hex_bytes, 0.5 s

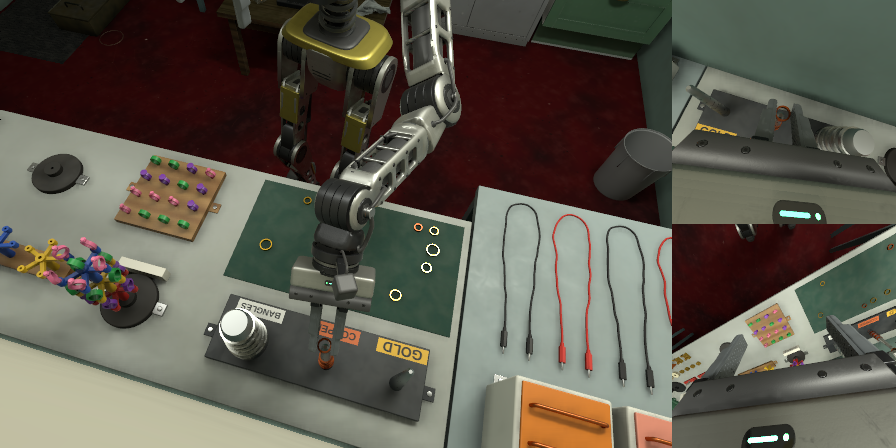R -184 359 570, 0 100 0, 86 0 -51, 110. L -10 580 118, -12 70 -70, -99 0 17, 21. Base. Camera 759, 1 88 48, 100 -1 0

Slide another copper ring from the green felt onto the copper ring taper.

8008008008008008000007597EF8AF800800800FFE800800800
